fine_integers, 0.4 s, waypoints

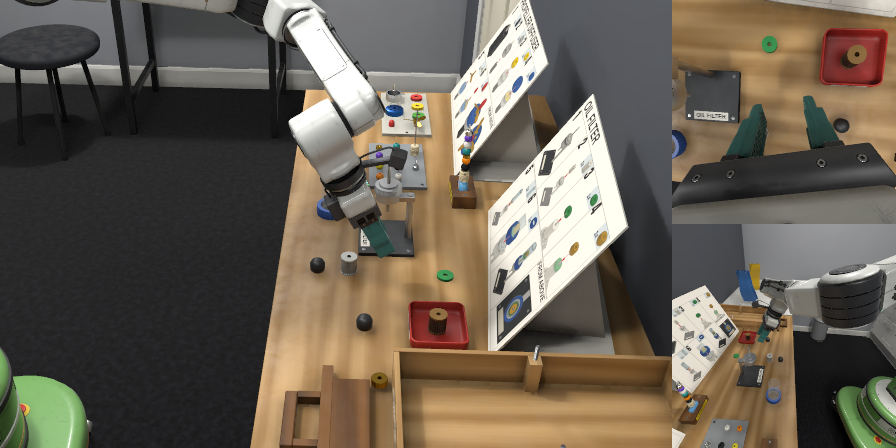R 836 -178 907, 45 3 -89, 7 -100 0, 46. Base. Camera 626 -1234 1652, 11 82 -56, 99 -12 1
83600,-17775,90671,-30408,-1062,-7188,4637,0,0,0

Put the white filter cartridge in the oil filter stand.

79863,-12195,86942,-30394,-1389,-6959,4637,-1,-11,-11
